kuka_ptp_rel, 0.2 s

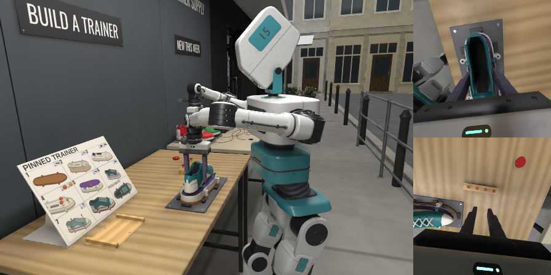R joints 110 82 -87 119 -76 108 -111, 341 -380 192, 0 1 -100, -49 -87 -1, 31. L joints 102 6 -102 93 -77 77 -35, 399 -45 81, -2 -3 -100, 87 -49 0, 66. Torso joints 369. Base. Camera 569 1075 526, -19 -96 -23, -98 20 -3

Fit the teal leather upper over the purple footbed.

R: PTP_REL {A1 -0.03, A2 0.04, A3 -0.02, A4 -0.06, A5 -0.03, A6 -0.03, A7 -0.10}
L: PTP_REL {A1 -0.30, A2 0.70, A3 -0.34, A4 0.20, A5 -0.34, A6 -0.22, A7 -0.50}
L: GRIP(56.0)
